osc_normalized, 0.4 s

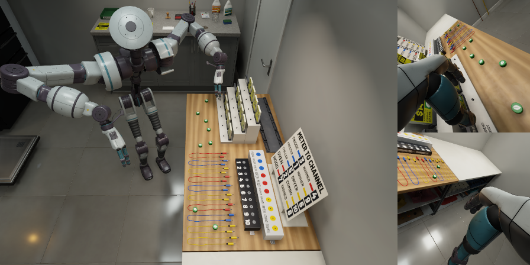R 579 -308 1098, 0 0 -100, 100 0 0, 119, tips 21 -14 152, 30 130 154, 6 130 155. L 261 546 997, 8 6 -100, -83 56 -3, 82, tips 21 -7 153, 30 -108 154, 6 -111 154. Base. Camera 1521 -386 2194, -58 35 -73, 51 86 1

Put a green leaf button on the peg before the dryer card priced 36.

[0.000, 0.000, 0.000, 0.000, 0.000, 0.000, -1.00, 0.000, 0.000, 0.000, 0.000, 0.000, 0.000, 0.000, 0.000, 0.000, -0.300, -0.160, -0.127, -0.078, 0.031, -0.106, 0.15, 0.000, -0.074, 0.000, 0.000, 0.086, 0.000, 0.000, 0.085, 0.000, 0.000, 0.000, 0.000]
